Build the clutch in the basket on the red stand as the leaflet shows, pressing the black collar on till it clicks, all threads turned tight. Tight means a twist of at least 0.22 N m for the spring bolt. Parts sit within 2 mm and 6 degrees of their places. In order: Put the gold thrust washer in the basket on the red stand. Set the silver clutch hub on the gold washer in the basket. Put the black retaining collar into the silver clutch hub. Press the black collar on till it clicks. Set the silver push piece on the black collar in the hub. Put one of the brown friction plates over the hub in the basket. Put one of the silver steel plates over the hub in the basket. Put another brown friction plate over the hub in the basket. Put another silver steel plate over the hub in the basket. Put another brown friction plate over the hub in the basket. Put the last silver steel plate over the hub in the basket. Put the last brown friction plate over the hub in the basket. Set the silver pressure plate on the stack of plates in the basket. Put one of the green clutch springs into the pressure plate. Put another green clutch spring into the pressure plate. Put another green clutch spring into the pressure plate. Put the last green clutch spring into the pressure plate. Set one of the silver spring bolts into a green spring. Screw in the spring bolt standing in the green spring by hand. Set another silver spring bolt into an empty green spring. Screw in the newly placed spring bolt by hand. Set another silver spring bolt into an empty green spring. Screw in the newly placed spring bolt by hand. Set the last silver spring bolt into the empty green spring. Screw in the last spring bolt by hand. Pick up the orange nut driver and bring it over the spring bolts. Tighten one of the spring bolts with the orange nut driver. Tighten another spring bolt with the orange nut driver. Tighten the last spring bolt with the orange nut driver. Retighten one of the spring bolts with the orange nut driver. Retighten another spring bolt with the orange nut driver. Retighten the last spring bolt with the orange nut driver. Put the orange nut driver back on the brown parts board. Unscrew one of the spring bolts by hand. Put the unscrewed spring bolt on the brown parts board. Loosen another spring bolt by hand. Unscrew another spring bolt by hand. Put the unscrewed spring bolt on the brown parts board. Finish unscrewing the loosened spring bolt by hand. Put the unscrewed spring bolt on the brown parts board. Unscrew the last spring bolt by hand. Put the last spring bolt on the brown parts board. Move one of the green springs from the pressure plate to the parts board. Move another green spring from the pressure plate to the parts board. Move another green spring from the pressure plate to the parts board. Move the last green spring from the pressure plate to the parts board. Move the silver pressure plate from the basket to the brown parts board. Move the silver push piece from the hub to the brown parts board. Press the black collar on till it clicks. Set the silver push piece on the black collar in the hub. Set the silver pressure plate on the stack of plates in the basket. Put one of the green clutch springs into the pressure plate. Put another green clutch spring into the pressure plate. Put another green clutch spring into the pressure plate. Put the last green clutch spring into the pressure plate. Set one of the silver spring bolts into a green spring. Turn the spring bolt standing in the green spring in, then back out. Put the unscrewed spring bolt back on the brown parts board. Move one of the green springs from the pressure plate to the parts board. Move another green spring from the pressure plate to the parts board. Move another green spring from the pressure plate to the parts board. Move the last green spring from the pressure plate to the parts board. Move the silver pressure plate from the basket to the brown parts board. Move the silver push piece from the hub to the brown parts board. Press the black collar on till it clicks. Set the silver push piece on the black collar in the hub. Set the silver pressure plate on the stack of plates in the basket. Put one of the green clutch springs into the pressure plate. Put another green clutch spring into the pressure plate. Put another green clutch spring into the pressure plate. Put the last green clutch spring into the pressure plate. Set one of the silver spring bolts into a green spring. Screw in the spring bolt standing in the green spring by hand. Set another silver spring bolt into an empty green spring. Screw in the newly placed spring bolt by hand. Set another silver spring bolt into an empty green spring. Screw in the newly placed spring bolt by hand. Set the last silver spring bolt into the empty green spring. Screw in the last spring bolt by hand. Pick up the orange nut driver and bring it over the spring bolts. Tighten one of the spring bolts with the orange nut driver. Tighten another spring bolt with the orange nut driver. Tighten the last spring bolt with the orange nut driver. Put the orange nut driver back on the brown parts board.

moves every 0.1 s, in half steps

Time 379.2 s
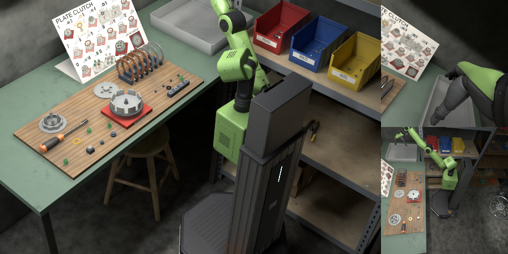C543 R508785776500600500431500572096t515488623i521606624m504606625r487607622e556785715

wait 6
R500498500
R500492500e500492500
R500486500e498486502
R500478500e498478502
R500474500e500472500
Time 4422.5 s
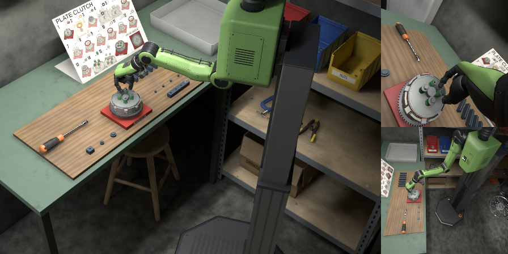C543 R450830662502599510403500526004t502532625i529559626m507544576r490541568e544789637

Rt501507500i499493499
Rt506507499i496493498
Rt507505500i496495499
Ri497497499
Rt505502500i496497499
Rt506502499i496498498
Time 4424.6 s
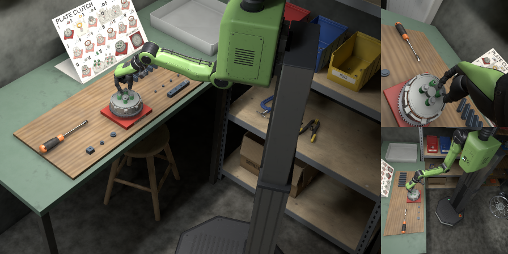C543 R450830663502599510403500526001t501535625i529557626m507544576r490541568e544789637

Rt506506499i495493498
Rt506503500i497496499
Ri497497499
Rt506502500i497498499
Rt507501500i496498499
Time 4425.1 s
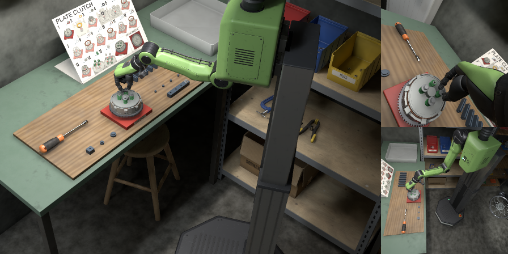C543 R450830663502599510403500526000t504537625i525556626m507544576r490541568e544789637

Rt508501499i495498498
Rt509502499i494498498
Rt510503499i495497499
Ri496496499
Rt508504499i498496499
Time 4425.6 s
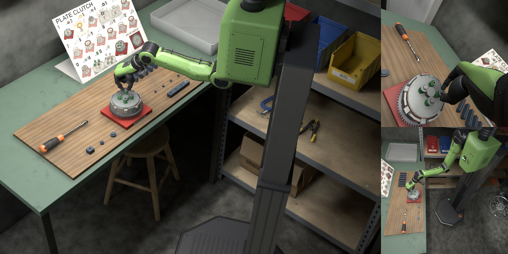C543 R450829663502599510403499526003t511534625i517559626m507544576r490541568e544789637

Rt505497500i499502500
Rt504494500i499506500
Rt502494500
Rt496497500i503503500
Rt490501500i509499500
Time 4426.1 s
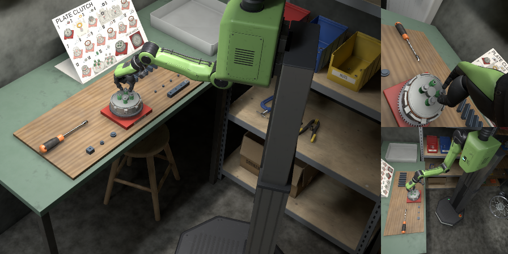C543 R450830663503599510403500526011t515528625i516564625m507544576r490541568e544789637

Rt487505500i513495500
Rt489507500i511494500
Rt495508500i504494500
Rt502508500i498493499
Rt506508499i495493498
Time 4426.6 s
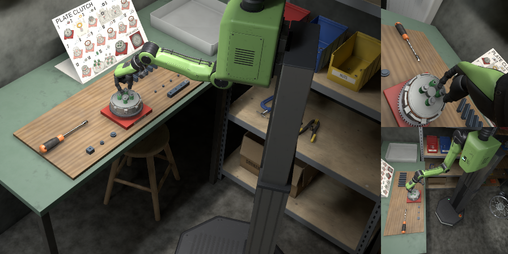C543 R450830663502599510403500526000t502536625i528556625m507544576r490541568e544789637

Rt506504500i496495499
Rt506502500i497497499
Ri497497499
Rt507501499i496498498
Rt508501499i496498498
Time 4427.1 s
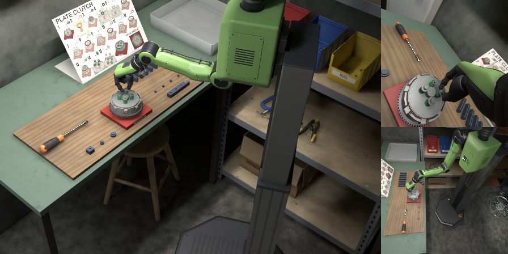C543 R450830663502599510403500526000t506536625i523557625m507544576r490541568e544789637

Rt509501499i495498498
Rt509502499i495497499
Rt509503499i495497499
Rt508503499
Rt505498501i498502501
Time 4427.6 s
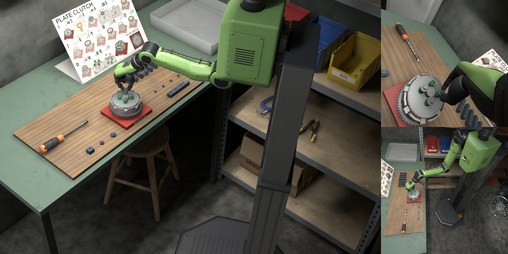C543 R450829663502599510403499526002t512534624i516558625m507544576r490541568e544789637

Rt504495501i499505501
Rt503493501i499506501
Rt500496500i502504500
Rt493499500i507501500
Rt488504500i512497500
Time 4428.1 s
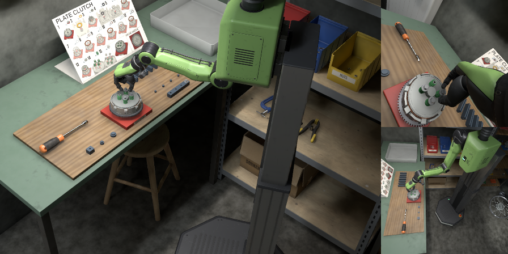C543 R450830663502599510403500526011t511528625i520564626m507544576r490541568e544789637

Rt487507500i511494500
Rt493507499i507493499
Rt500507500i500493499
Rt505507500i496493499
Rt506506500i495494499
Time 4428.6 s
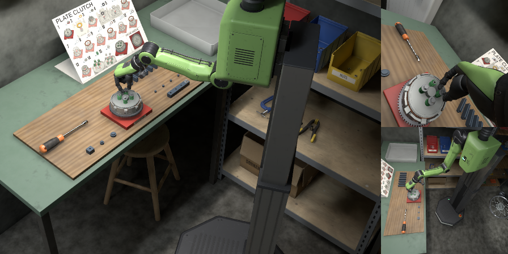C543 R450830663502599510403500526000t503537625i527555626m507544576r490541568e544789637

Rt506503500i497497499
Ri497497498
Rt506502499i497498498
R500502500t507502499i496498499
Rt508502499i495498499
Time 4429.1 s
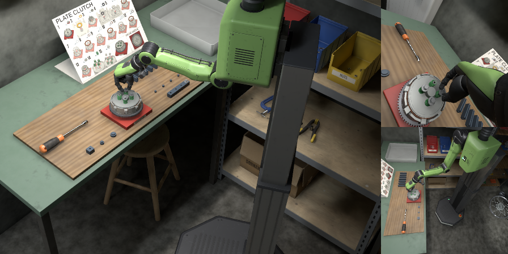C543 R450830663502599510403500526001t506535625i523558626m507544576r490541568e544789637

Rt509502499i495498499
Rt509503499i495497498
Rt509504499
Ri498495499
Rt504498500i498502500
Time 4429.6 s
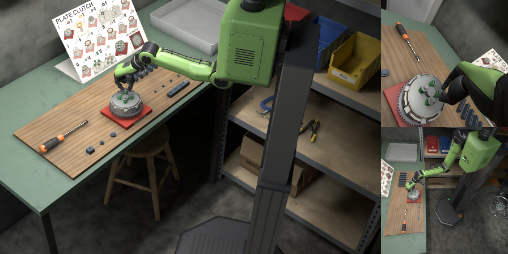C543 R450830663502599510403500526005t514532625i516560626m507544576r490541568e544789637

Rt503495500i499505500
Rt501496500
Rt495498500i505503500
Rt489502500i510498500
Rt486506500i512495500
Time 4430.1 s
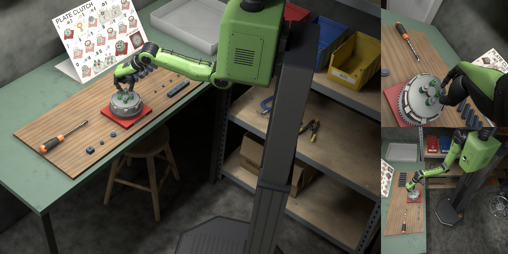C543 R450830663502599510403500526010t508529625i523563625m507544576r490541568e544789637

Rt491507500i509493500
Rt497507499i503493499
Rt504507499i498493499
Rt506507499i495493499
Rt506503500i496496499
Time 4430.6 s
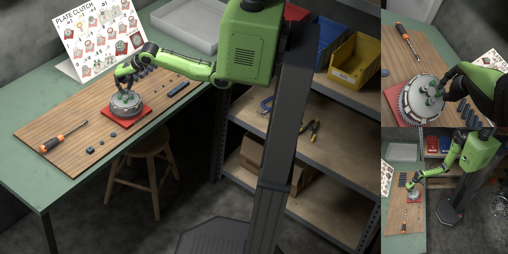C543 R450830663502599510403500526000t504538625i526555625m507544576r490541568e544789637

Ri497497499
Rt506502500i497498499
Rt507502500i496498499
Rt508501499i495498498
Rt509502499i495498498
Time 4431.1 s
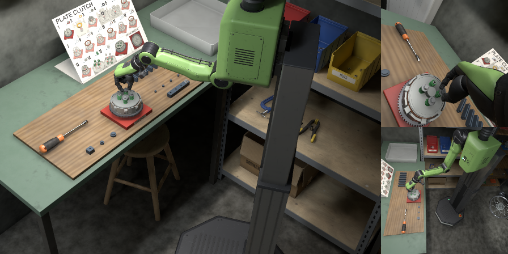C543 R450830663502599510403500526002t507534625i522559626m507544576r490541568e544789637

Rt509503499i495497498
Rt509504499i496496499
hold
Rt505499500i498501500
Rt504496500i499504500
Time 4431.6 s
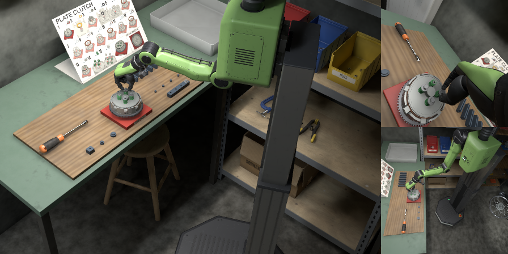C543 R450830663502599510403500526006t514532625i516561625m507544576r490541568e544789637

Rt503495500i499505500
Rt498497500i503503500
Rt491500500i508500500
Rt487504500i512496500
Rt488507500i511494500
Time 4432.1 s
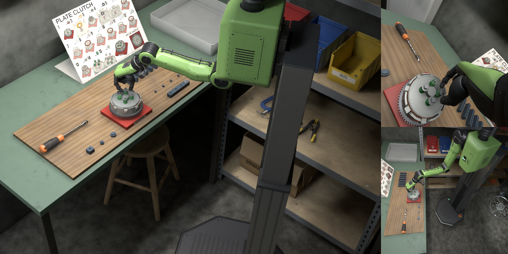C543 R450830663502599510403500526008t505530625i526562626m507544576r490541568e544789637

Rt494507500i505493500
Rt501508499i499493499
Rt505507499i495493498
Rt507505500i496495499
hold
Rt506502500i497497499
